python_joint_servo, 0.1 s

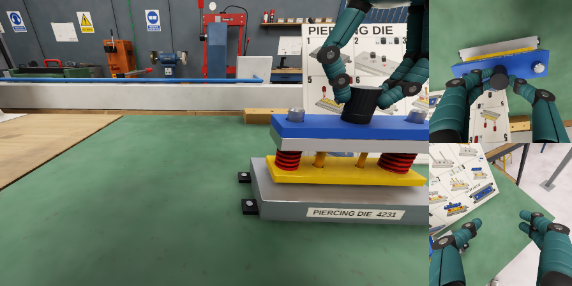R joints 124 71 -109 118 -120 51 -8, 575 -174 1073, 72 9 -69, 12 -99 0, 65, tips 0 -42 145, 12 40 147, -12 40 147. L joints 97 51 -66 100 -84 96 -168, 460 101 1012, 0 0 -100, -51 86 0, 22, tips 0 20 145, 12 -20 147, -12 -19 147. Torso joints 470. Base. Head 46 26. Camera 172 66 1052, 63 65 -44, 72 -70 0
right.servo_j([2.173, 1.237, -1.897, 2.056, -2.096, 0.895, -0.139])
right.gripper.move(0.065)
right.move_thumb(0.000, -0.042, 0.145)
right.move_index(0.012, 0.040, 0.147)
right.move_middle(-0.012, 0.040, 0.147)
left.servo_j([1.688, 0.882, -1.156, 1.747, -1.470, 1.674, -2.937])
left.gripper.move(0.022)
left.move_thumb(0.000, 0.020, 0.145)
left.move_index(0.012, -0.020, 0.147)
left.move_middle(-0.012, -0.019, 0.147)
torso.move(0.470)
base.move(0.000, 0.000, 0.000)
head.move(0.800, 0.451)

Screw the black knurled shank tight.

right.gripper.move(0.066)
right.move_index(0.012, 0.041, 0.147)
right.move_middle(-0.012, 0.041, 0.147)
left.servo_j([1.689, 0.882, -1.156, 1.746, -1.469, 1.675, -2.933])
left.gripper.move(0.007)
left.move_thumb(0.000, 0.008, 0.141)
left.move_index(0.012, -0.011, 0.144)
left.move_middle(-0.012, -0.010, 0.144)
head.move(0.798, 0.451)
